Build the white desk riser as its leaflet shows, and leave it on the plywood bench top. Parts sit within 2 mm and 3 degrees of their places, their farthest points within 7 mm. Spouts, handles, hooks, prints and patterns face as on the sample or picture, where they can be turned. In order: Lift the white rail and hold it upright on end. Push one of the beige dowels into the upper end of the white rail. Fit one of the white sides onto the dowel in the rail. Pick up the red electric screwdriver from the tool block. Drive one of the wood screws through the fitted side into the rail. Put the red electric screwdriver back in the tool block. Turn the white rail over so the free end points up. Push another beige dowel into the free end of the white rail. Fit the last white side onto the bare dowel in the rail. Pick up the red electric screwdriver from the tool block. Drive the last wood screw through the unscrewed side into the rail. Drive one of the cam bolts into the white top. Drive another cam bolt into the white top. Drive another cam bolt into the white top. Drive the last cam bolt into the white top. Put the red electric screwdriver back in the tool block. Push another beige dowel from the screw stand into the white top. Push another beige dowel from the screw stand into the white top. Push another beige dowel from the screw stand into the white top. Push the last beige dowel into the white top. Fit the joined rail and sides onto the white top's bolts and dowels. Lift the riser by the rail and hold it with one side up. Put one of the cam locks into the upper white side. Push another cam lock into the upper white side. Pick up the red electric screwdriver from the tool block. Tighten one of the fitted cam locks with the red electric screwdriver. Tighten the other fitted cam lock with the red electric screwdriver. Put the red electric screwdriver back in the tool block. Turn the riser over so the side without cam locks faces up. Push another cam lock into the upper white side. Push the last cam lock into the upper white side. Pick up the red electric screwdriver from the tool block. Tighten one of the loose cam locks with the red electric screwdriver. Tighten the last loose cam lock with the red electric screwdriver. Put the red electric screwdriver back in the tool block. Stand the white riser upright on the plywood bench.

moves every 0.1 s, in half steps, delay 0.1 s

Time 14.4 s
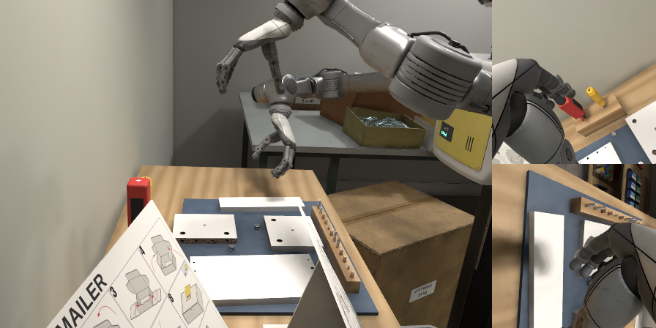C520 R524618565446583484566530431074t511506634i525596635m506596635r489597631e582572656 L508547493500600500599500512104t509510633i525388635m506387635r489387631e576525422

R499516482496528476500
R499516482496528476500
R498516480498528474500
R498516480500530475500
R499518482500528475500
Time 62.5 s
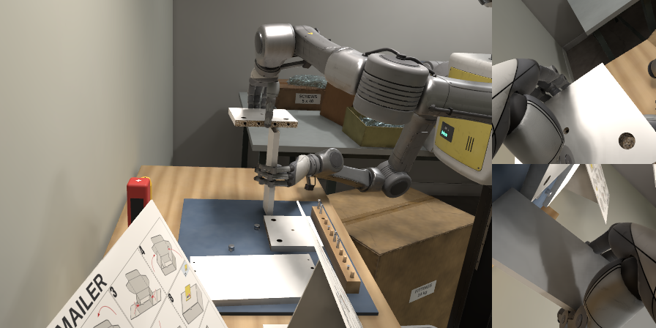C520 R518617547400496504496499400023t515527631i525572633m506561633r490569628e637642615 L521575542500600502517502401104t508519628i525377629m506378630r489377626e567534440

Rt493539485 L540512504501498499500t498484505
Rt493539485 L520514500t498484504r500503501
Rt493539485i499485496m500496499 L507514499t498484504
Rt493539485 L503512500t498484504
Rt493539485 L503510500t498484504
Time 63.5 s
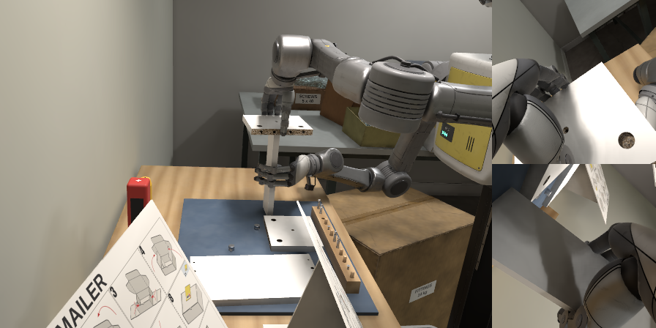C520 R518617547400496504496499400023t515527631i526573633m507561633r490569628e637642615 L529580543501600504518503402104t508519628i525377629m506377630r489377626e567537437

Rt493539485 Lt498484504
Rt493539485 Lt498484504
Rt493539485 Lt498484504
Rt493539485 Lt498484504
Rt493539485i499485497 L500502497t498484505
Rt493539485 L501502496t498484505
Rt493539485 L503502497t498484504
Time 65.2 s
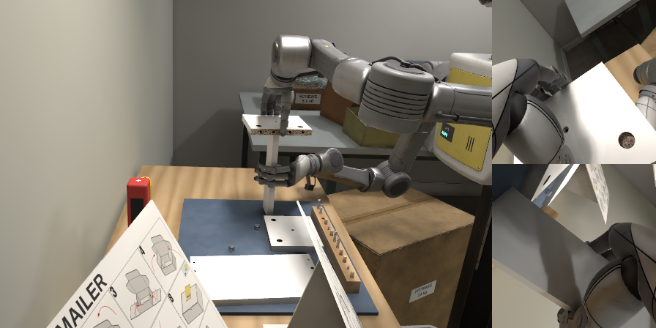C520 R518617547400496504496499400022t515527631i525571632m507561633r490569628e637642615 L529580543501600504518503402104t508518628i525376628m507377629r489377625e568535437

Rt493539485 L506502500t498485504e497504506
Rt493539485 Lt498485504
Rt493539485 L504502501t498485504
Rt493539485 L501502501t498485504
Rt493539485 L499502501t498485504i500507502
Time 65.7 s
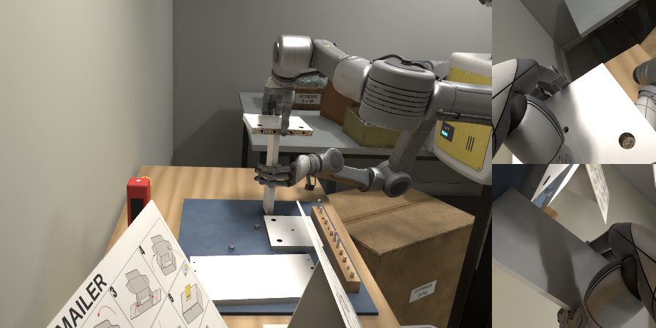C520 R518617547400496504496499400022t515527631i525571632m507561633r490569628e637642616 L530580543501600504518503402104t508519628i525377629m507377629r489377625e568536437

Rt493539485 Lt498484504
Rt493539485 L500504500t498484504i500506502
Rt493539485 L501504499t498484504
Rt493539485 Lt498484504
Rt493539485 L503504497t498484504
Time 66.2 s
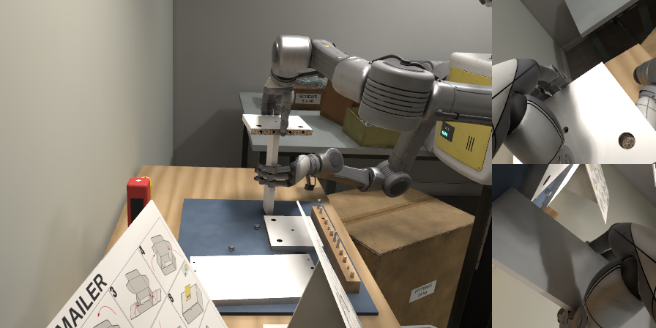C520 R518617547400496504496499400022t515527631i525571632m507561633r490569628e637642616 L529580544501600504518503402104t508519628i525377628m507377629r489377625e567536437

Rt493539485 Lt498484504
Rt493539485 Lt498484504
Rt493539485 Lt498485504
Rt493539485 Lt498485504
Rt493539485 L501502499t498485504
Rt493539485 L501498499t498485504r500504502
Rt493539485 L503492497t498485504
Rt493539485 L503482497t498485504
Rt493539485 L500470497t498485504r500505502
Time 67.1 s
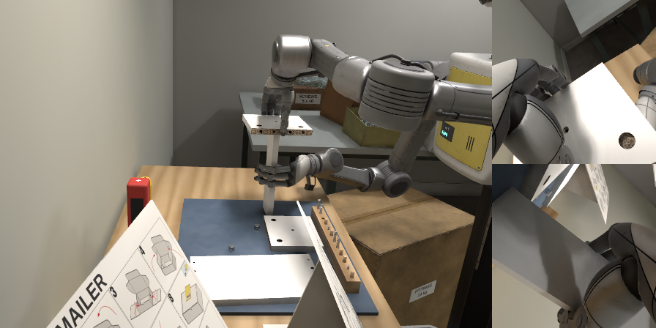C520 R518617547400496504496499400022t515527631i525571632m507561633r490569628e637642615 L529580543502600503518503402104t508519628i525377628m507377629r489377626e568536437

Rt493539485 L492466497t498485504m499505501
Rt493539485 L477470497499502499500t498485504
Rt493539485 L449482493t498484504
Rt493539485 L424492490499504499500t498484504
Rt493539485 L413500487t498484504
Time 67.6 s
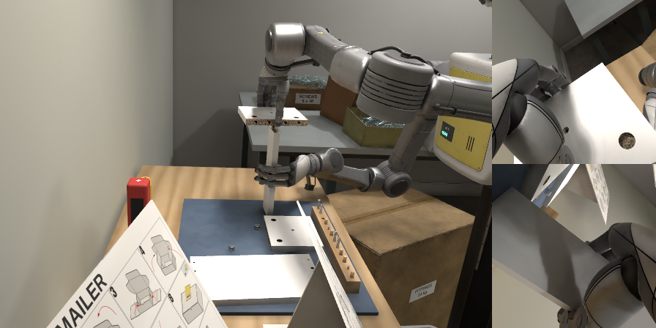C520 R518617547400496504496499400022t515527631i525571632m507561633r490569628e637642615 L524574543503600502517502402104t508519628i525377628m506377629r489377626e567533440

Rt493539485 L415502487499504499500t498485504e486510552
Rt493539485 L438502490t498485504e488504548
Rt493539485 L462498492t498485504e492498532
Rt493539485 L485498495t498484504
Rt493539485m500495498r500496500 Lt498484504
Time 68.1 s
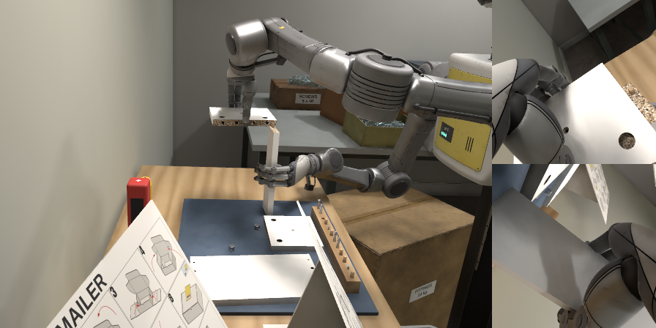C520 R518617548400496504496499400022t515527631i525571632m507561633r490569628e637643615 L505575540505600501515501401104t508519628i525377628m506377629r489377626e564535451

Rt493539485 Lt498484504
Rt493539485 Lt498485504
Rt493539485m499496499 L507498499t498485504i499505502
Rt493539485i499488498r500494499 L517498500t498485504
Rt493539485 L532498502t498484504
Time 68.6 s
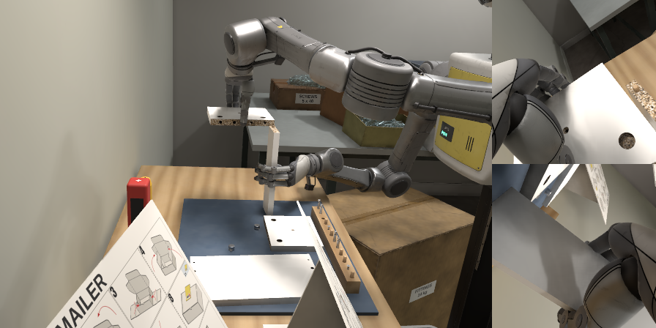C520 R518617548400496504496499400022t515527631i525571632m507560633r490570629e637642615 L505575540504600501515501401104t508519628i525377628m506377629r489377626e564535451

Rt493539485m500495499 L551498504501498501500t498484504m501506501
Rt493539485i498487497m500495498 L565500504501496501500t498485504m501506502
Rt493539485 L572502506500496500500t497485504
Rt493539485 L571502507500496500500t497485504
Rt493539485i499487497 L566502508t497484504e510488473
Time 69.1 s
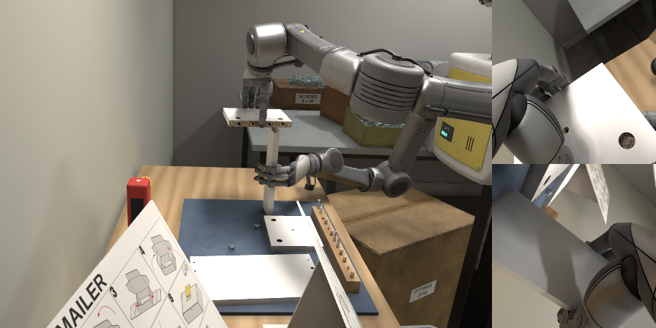C520 R518617547400496504496499400022t515527631i525572632m507560633r490570629e637642615 L519575542503600502517501402104t508519628i525377628m507377630r489377626e566534441

Rt493539485m500496499r500494498 L559504507501498499500t497484504i500505502e509492478
Rt493539485 L540510504t497484504
Rt493539485 L520514500t497484504
Rt493539485r500495499 L507514499500500500500t497484504
Rt493539485r500496499 L504512499t497484504
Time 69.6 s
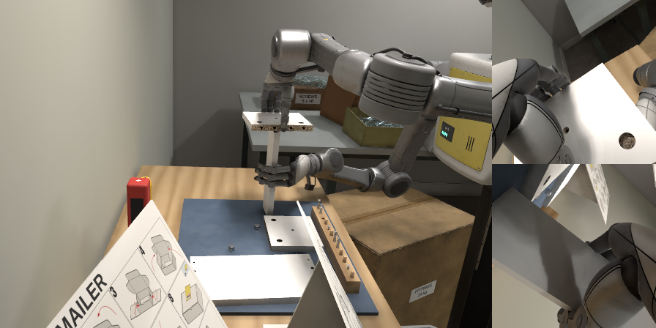C520 R518617547400496504496499400022t515527631i525571632m507561633r490569628e637642615 L529578543503600502519501402104t508519628i525377628m507377630r489377626e567534438

Rt493539485 L503508500t497484504
Rt493539485 L503506500t497484504
Rt493539485 L501506499t497484504m500505501
Rt493539485 L501506499t497484504
Rt493539485 Lt497484504
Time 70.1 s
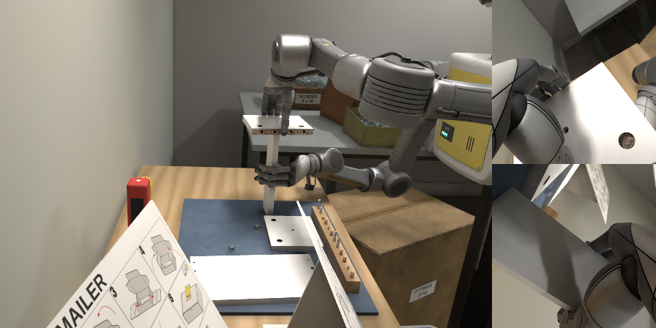C520 R518617547400496504496499400022t515527631i525571632m507561633r490569628e637642615 L529580543503600503519502402104t508519628i525377628m507377630r489377626e567535437

Rt493539485 Lt497484504
Rt493539485 Lt497484504
Rt493539485 Lt497484504
Rt493539485 Lt497484504
Rt493539485 Lt497484504
Rt493539485 Lt497484504r501505502
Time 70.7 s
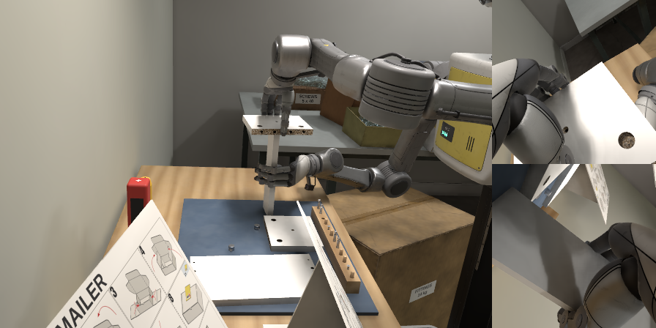C520 R518617547400496504496499400022t515527631i525571632m507561633r490569628e637642615 L529580543502600503519502402104t508519628i525377628m507377630r489377626e567535437

Rt493539485 Lt497484504
Rt493539485 L501504499t497484504
Rt493539485 L503502497t497484504m499506501r500506502
Rt493539485 Lt497484504
Rt493539485i499488498 L504504499t497484504i500505502
Rt493539485 Lt497484504
Rt493539485i499487498 L503504500t497484504
Rt493539485 L501504501t497484504
Rt493539485 L500502500t497484504
Rt493539485 L499502499t497484504r500505502
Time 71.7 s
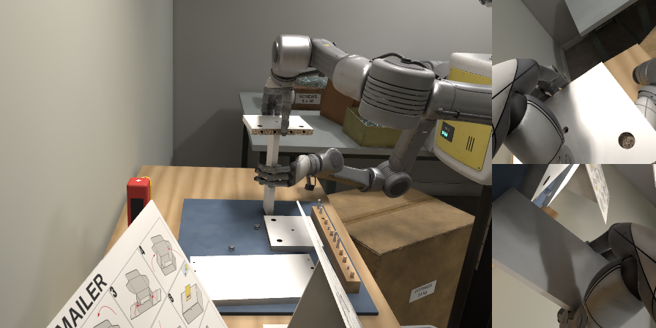C520 R518617547400496504496499400023t515527631i526573633m507561633r490569628e637642615 L529580543502600503519502402104t508519628i525377628m506377629r489378626e567535437

Rt493539485 L500504497t497484504
Rt493539485 L503504494t497484504m500505501
Rt493539485 Lt497484504
Rt493539485 L506504497t497484504m500506502r500506502
Rt493539485 Lt497485504
